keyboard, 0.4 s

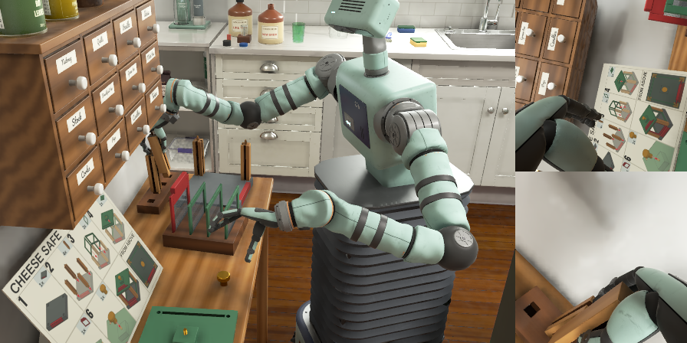R -312 666 1447, 8 100 -2, -99 8 13, 31, tips 13 18 105, 18 62 105, 3 61 105. L -58 643 925, -63 71 -32, 76 50 -41, 81, tips 13 10 103, 18 -89 104, 3 -90 105. Base. Camera 1583, 0 45 89, 100 0 0

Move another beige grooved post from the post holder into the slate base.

R> d10 r17 s4 q4 x16
